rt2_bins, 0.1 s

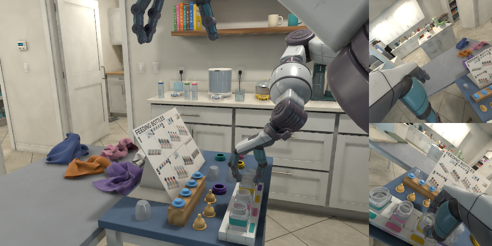R 592 -129 109, 2 0 -100, 100 -7 2, 36, tips 21 27 153, 30 83 155, 5 84 154. L 715 213 568, 0 0 -100, -100 0 0, 119, tips 22 14 152, 30 -130 154, 6 -130 154. Base. Camera 529 785 535, 29 -93 -25, -96 -29 -2

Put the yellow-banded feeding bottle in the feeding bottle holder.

0 128 128 126 128 128 128 210 128 128 128 128 128 128 128 128 128 128 128 128 128 128 128 0 128 128 128 128 128 128 128 128 128 128 128 128
